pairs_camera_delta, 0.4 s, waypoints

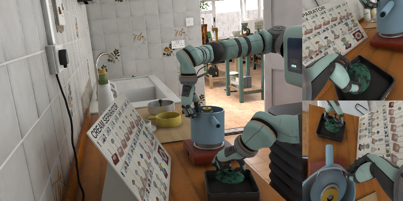R 160 48 1101, 43 70 57, -54 70 -46, 1, tips 13 31 105, 20 44 105, 6 46 105. L 231 210 905, 23 80 55, 94 -5 -33, 18, tips 14 -18 91, 14 -59 92, 5 -38 53. Base. Camera 502, -10 -97 -23

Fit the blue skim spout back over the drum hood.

R: position x=+3 y=+25 z=+6 rotation rx=+0.1 ry=+0.0 rz=-0.1 grip=-1 thumb thumb_x=+1 thumb_y=+14 thumb_z=-5 index index_x=-1 index_y=-4 index_z=-2 middle middle_x=-1 middle_y=-7 middle_z=-3 | L: position x=+0 y=+0 z=+0 grip=-15 thumb thumb_x=+1 thumb_y=-10 thumb_z=-4 index index_x=+2 index_y=+10 index_z=-5 middle middle_x=+0 middle_y=+0 middle_z=+0 | base forward=+0 left=+0 turn_left=+0.0
